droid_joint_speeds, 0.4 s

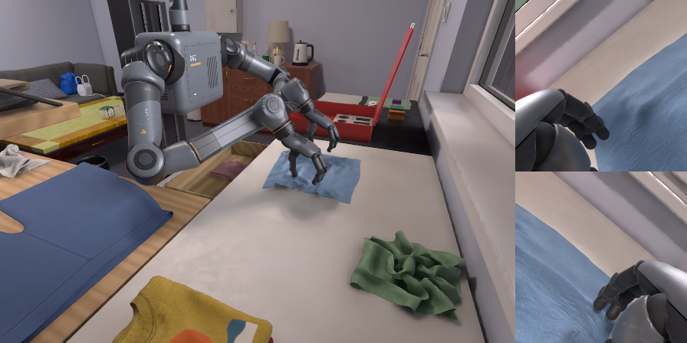R joints 17 40 -37 124 12 -83 55, 535 -147 803, 4 1 -100, 100 -2 4, 50, tips 17 13 124, 27 80 125, 6 80 125, -16 80 121. L joints 42 53 -64 124 20 -77 79, 538 83 803, 6 -1 -100, -100 3 -6, 47, tips 16 -15 124, 26 -79 125, 6 -79 125, -15 -79 121. Torso joints 553. Base. Camera 670 -877 1199, -32 82 -47, 93 37 0

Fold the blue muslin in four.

[-0.02, 0.00, -0.01, -0.01, 0.00, 0.01, 0.00, 0.30, 0.000, -0.023, 0.000, 0.004, 0.025, 0.000, 0.000, 0.024, 0.000, -0.004, 0.023, 0.000, -0.02, -0.01, -0.02, 0.00, -0.04, 0.01, 0.02, 0.32, 0.000, 0.027, 0.000, 0.004, -0.026, 0.000, 0.000, -0.027, 0.000, -0.004, -0.027, 0.000, 0.000, 0.000, 0.000, 0.000]
